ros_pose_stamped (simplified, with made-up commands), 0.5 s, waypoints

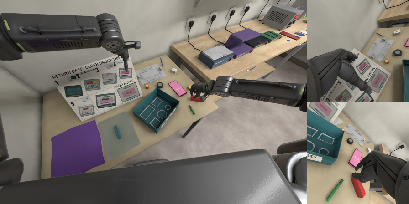R 468 -287 945, 0 -1 -100, 95 32 0, 2, tips 13 29 104, 13 50 105, 5 37 62, -8 34 55, -18 33 50. L 572 64 1127, 0 0 -100, -100 0 0, 81, tips 13 10 103, 18 -89 104, 3 -90 105, -11 -90 102, -24 -88 86. Base. Camera 124 -9 1458, 54 -7 -84, -12 -99 0
right_pose: {position: {x: 0.4685, y: -0.2868, z: 0.9454}, orientation: {x: 0.585, y: 0.811, z: -0.003, w: 0.003}}
right_gripper: {position: 0.0016}
right_thumb: {thumb_x: 0.0127, thumb_y: 0.0292, thumb_z: 0.1042}
right_index: {index_x: 0.0132, index_y: 0.0501, index_z: 0.1055}
right_middle: {middle_x: 0.0052, middle_y: 0.0367, middle_z: 0.0621}
right_ring: {ring_x: -0.0080, ring_y: 0.0342, ring_z: 0.0552}
right_little: {little_x: -0.0179, little_y: 0.0327, little_z: 0.0502}
left_pose: {position: {x: 0.5723, y: 0.0636, z: 1.1274}, orientation: {x: 0.707, y: -0.707, z: -0.001, w: 0.000}}
left_gripper: {position: 0.0806}
left_thumb: {thumb_x: 0.0127, thumb_y: 0.0103, thumb_z: 0.1033}
left_index: {index_x: 0.0177, index_y: -0.0890, index_z: 0.1043}
left_middle: {middle_x: 0.0033, middle_y: -0.0895, middle_z: 0.1052}
left_ring: {ring_x: -0.0105, ring_y: -0.0901, ring_z: 0.1021}
left_little: {little_x: -0.0237, little_y: -0.0879, little_z: 0.0857}
base: {forward: 0.0000, left: 0.0000, turn_left: 0.000}

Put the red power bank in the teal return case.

right_pose: {position: {x: 0.4778, y: -0.3039, z: 0.9365}, orientation: {x: 0.639, y: 0.769, z: -0.002, w: 0.001}}
right_gripper: {position: 0.0193}
right_thumb: {thumb_x: 0.0129, thumb_y: 0.0156, thumb_z: 0.1046}
right_index: {index_x: 0.0127, index_y: 0.0634, index_z: 0.1054}
right_middle: {middle_x: 0.0052, middle_y: 0.0369, middle_z: 0.0625}
right_ring: {ring_x: -0.0080, ring_y: 0.0342, ring_z: 0.0554}
right_little: {little_x: -0.0178, little_y: 0.0327, little_z: 0.0505}
left_pose: {position: {x: 0.5725, y: 0.0631, z: 1.1276}, orientation: {x: 0.707, y: -0.707, z: -0.001, w: 0.000}}
